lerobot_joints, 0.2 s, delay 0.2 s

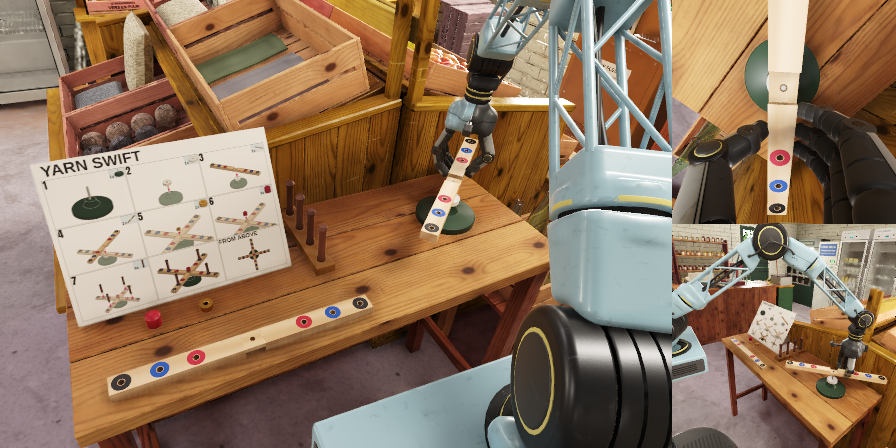R joints 29 48 1 82 2 51 -74, 749 -362 119, 0 3 -100, 71 70 2, 30, tips 0 -31 175, 30 22 177, 0 22 178, -30 22 178. Torso joints 515. Base. Camera -56 326 705, 72 -33 -62, -37 -93 6
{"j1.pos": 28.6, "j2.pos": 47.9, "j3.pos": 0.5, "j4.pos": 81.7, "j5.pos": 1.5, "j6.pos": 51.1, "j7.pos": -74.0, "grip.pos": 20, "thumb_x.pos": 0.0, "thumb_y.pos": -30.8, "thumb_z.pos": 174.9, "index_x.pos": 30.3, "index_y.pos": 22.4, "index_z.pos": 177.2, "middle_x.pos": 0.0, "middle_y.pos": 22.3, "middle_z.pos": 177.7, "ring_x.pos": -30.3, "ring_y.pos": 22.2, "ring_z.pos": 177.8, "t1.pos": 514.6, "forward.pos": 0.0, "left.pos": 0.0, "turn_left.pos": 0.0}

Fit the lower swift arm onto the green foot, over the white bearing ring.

{"j1.pos": 28.9, "j2.pos": 50.0, "j3.pos": 0.7, "j4.pos": 81.9, "j5.pos": 1.5, "j6.pos": 48.9, "j7.pos": -74.2, "grip.pos": 10, "thumb_x.pos": 0.0, "thumb_y.pos": -5.8, "thumb_z.pos": 165.9, "index_x.pos": 30.3, "index_y.pos": 8.6, "index_z.pos": 171.6, "middle_x.pos": 0.0, "middle_y.pos": 7.3, "middle_z.pos": 172.7, "ring_x.pos": -30.3, "ring_y.pos": 8.1, "ring_z.pos": 173.4, "t1.pos": 514.7, "forward.pos": -0.1, "left.pos": 0.0, "turn_left.pos": 0.0}
